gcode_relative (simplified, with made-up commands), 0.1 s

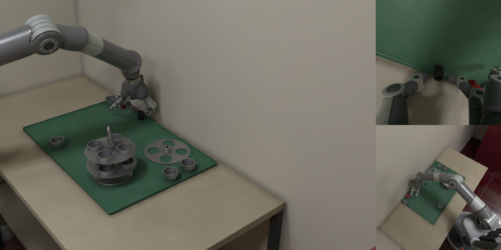R 725 421 47, 14 31 -94, -85 53 5, 44, tips 0 -35 176, 30 121 160, 0 32 178, -30 124 157. Base. Camera 653 -1401 999, 13 86 -49, 99 -15 0

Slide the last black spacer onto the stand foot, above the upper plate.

G91 G1 X0.0 Y0.2 Z-1.7 A0.0 B0.0 C0.0 S35.1
M100 (thumb) 0.0 1.4 0.0
M100 (middle) 0.0 -1.5 0.0
